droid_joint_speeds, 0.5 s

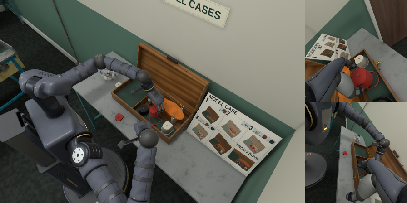R joints 121 91 -85 129 130 -84 -24, 310 -281 271, 0 0 -100, 34 94 0, 76, tips 15 1 125, 21 92 126, 4 93 126, -12 93 122, -27 92 108. L joints 90 10 -83 82 93 -60 -7, 522 -128 148, 0 0 -100, -22 98 0, 46, tips 15 -16 124, 24 -77 125, 7 -77 125, -10 -42 56, -22 -42 51. Torso joints 606. Base. Camera 114 -636 1122, 36 47 -81, 80 -60 0

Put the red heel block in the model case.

[0.00, 0.01, 0.00, 0.00, 0.00, 0.00, -0.01, 0.21, 0.000, 0.000, 0.000, 0.000, 0.000, 0.000, 0.000, 0.000, 0.000, 0.000, 0.000, 0.000, 0.000, 0.000, 0.000, -0.14, -0.06, -0.11, -0.07, -0.05, 0.14, -0.12, 0.67, 0.000, 0.000, 0.000, 0.000, 0.000, 0.000, 0.000, 0.000, 0.000, 0.000, 0.000, 0.000, 0.000, 0.000, 0.000, 0.001, 0.000, 0.000, 0.000]
